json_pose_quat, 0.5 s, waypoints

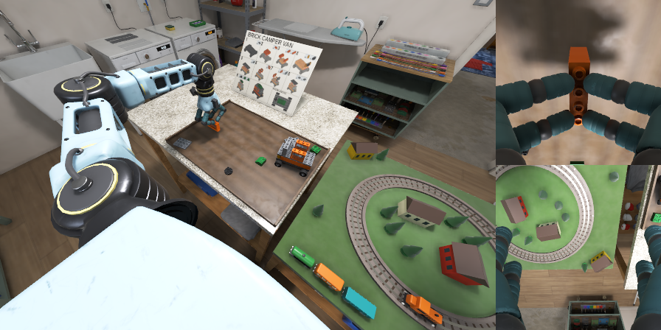R 546 -164 1301, 0 0 -100, 0 100 0, 112, tips 19 -66 131, 19 66 131, -19 66 131, -19 -66 131. L 448 530 957, 1 0 -100, 100 3 1, 6, tips 19 11 108, 19 -11 108, -19 -11 108, -19 11 108. Base. Head 40 53. Camera 111 51 1408, 46 39 -80, 64 -76 0
{"right": {"position": [0.546, -0.164, 1.301], "rotation": [0.001, 0.000, -1.000, 0.001], "gripper": 0.112, "thumb": [0.019, -0.066, 0.131], "index": [0.019, 0.066, 0.131], "middle": [-0.019, 0.066, 0.131], "ring": [-0.019, -0.066, 0.131]}, "left": {"position": [0.448, 0.530, 0.957], "rotation": [0.004, 0.698, 0.716, 0.002], "gripper": 0.006, "thumb": [0.019, 0.011, 0.108], "index": [0.019, -0.011, 0.108], "middle": [-0.019, -0.011, 0.108], "ring": [-0.019, 0.011, 0.108]}, "base": [0.000, 0.000, 0.000], "head": [0.700, 0.919]}

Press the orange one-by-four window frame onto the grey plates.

{"right": {"position": [0.546, -0.165, 1.301], "rotation": [0.000, 0.000, -1.000, 0.001]}, "left": {"position": [0.476, 0.413, 1.058], "rotation": [0.002, 0.823, 0.569, 0.000], "gripper": 0.000, "thumb": [0.019, 0.006, 0.104], "index": [0.019, -0.002, 0.101], "middle": [-0.019, -0.002, 0.102], "ring": [-0.019, 0.002, 0.101]}}
